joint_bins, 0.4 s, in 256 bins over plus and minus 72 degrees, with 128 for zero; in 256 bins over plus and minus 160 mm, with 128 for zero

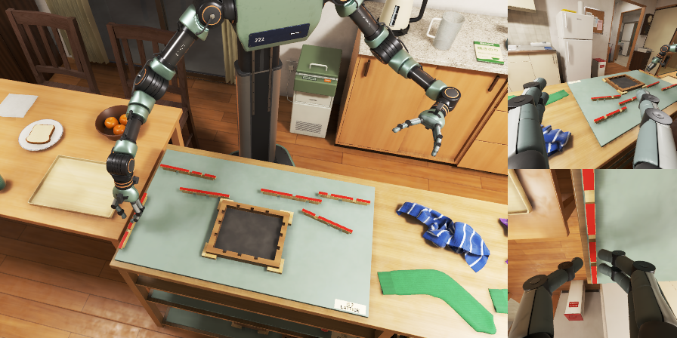R joints 11 49 55 48 -62 -86, 463 -669 66, 24 -14 -96, 50 87 0, 21, tips 0 -22 144, 12 16 145, -12 16 145. L joints 17 40 65 122 -74 -1, 591 346 283, 52 -85 -11, -85 -52 1, 126, tips 0 75 145, 12 -74 147, -12 -74 147. Torso joints 826. Base. Camera 1278 -453 1290, -58 18 -80, 30 96 0

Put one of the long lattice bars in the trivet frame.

132 124 120 126 132 123 44 128 130 129 128 129 128 128 129 128 128 128 128 128 128 128 255 128 128 128 128 128 128 128 128 128 128 128 128 128
